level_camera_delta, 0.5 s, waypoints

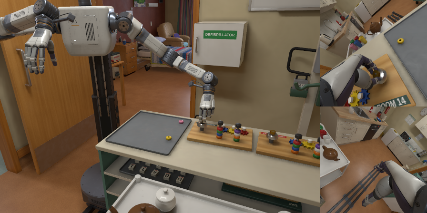R -430 191 868, 0 100 0, -4 0 -100, 96, tips 15 -12 123, 21 106 124, 4 106 125, -13 107 122, -28 104 102. L 221 553 1124, 0 100 0, 28 0 96, 16, tips 16 -31 124, 25 -64 126, 6 -61 125, -10 -41 58, -21 -40 53. Base. Camera 640, -1 39 92, 100 2 0

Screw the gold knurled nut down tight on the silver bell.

R500500499 L500501499501558500484t501471488i496519493m500512495r499497497l500499498
